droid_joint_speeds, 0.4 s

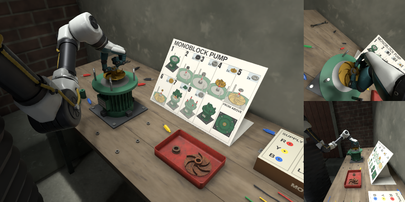R joints 17 13 97 -15 -88 46, 493 -380 199, 1 0 -100, 65 -76 0, 14, tips 17 26 106, 18 66 108, 6 43 70, -10 40 60, -22 40 55. Torso joints 443. Base. Camera -315 -439 592, 82 -9 -57, -12 -99 -1

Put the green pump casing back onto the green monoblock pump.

[0.10, -0.03, 0.15, 0.11, -0.12, -0.30, 0.89, -0.001, 0.003, 0.001, 0.000, -0.002, 0.000, 0.000, 0.000, 0.004, 0.000, 0.000, 0.008, 0.000, 0.000, 0.003, 0.000, 0.000, 0.000, 0.000]
